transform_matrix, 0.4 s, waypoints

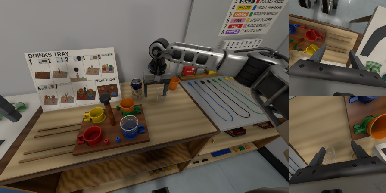R 491 -154 120, 0 0 -100, 10 100 0, 82. L 345 300 243, 0 0 -100, 0 100 0, 75. Base. Head -13 41. Camera 122 -18 445, 73 -16 -66, -22 -98 0
right matrix: -0.995 0.098 -0.002 0.491 0.098 0.995 0.004 -0.154 0.002 0.004 -1.000 0.120; gripper: 0.082
left matrix: -1.000 0.000 -0.002 0.345 0.000 1.000 -0.002 0.300 0.002 -0.002 -1.000 0.243; gripper: 0.075
base: 0.000 0.000 0.000
head: -0.221 0.721

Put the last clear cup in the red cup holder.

right matrix: -0.959 0.284 0.001 0.544 0.284 0.959 0.005 -0.216 0.001 0.005 -1.000 0.108
left matrix: -1.000 0.000 -0.002 0.345 0.000 1.000 -0.001 0.299 0.002 -0.001 -1.000 0.243
